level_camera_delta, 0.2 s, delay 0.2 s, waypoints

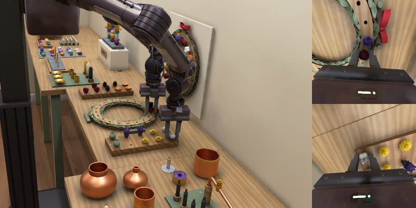R 107 621 1136, 0 100 1, -98 0 -18, 29. L 22 621 1363, 0 100 1, 98 0 21, 27. Base. Camera 664, 3 40 92, 100 -7 0

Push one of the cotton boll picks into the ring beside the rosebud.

R500500501500499500471 L500513499500500500473 B500500500
